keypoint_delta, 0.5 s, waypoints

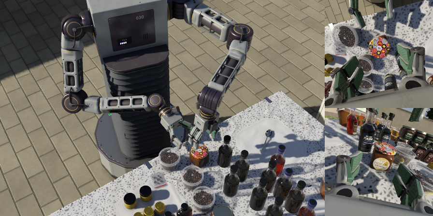R 64 1366 1056, 59 23 -77, -79 -1 -61, 82. L 121 1256 974, -9 100 -3, 79 9 61, 88. Camera 1419, -3 74 67, 100 4 0

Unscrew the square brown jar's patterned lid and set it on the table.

R500500500 L495528495523492506522512505
